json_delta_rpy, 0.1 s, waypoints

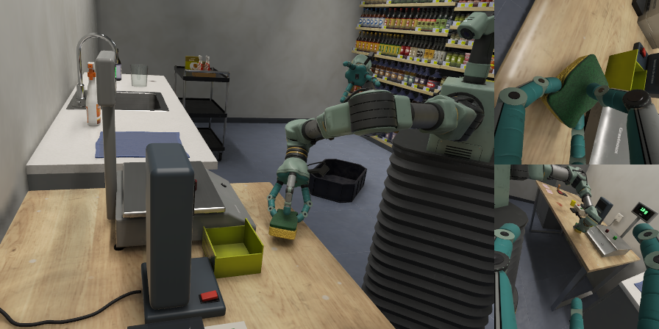R 409 -111 330, -19 96 -19, 98 18 -7, 142, tips 0 -82 147, 71 41 147, -71 41 147. L 371 556 64, -21 68 -70, -20 68 71, 41, tips 0 22 146, 29 -14 147, -29 -14 147. Camera 64 1412 513, 42 -84 -34, -88 -48 8

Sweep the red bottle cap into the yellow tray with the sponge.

{"right": {"position": {"x": -0.5, "y": 0.3, "z": 0.2}, "rotation": {"roll": 0.0, "pitch": -0.1, "yaw": 0.0}}, "left": {"position": {"x": 13.2, "y": 2.6, "z": 46.8}, "rotation": {"roll": -1.3, "pitch": 0.7, "yaw": -14.7}, "grip": 0.20, "thumb": {"thumb_x": 0.0, "thumb_y": 4.2, "thumb_z": 0.6}, "index": {"index_x": -7.2, "index_y": 0.1, "index_z": -0.9}, "middle": {"middle_x": 7.2, "middle_y": 1.2, "middle_z": -0.9}}}
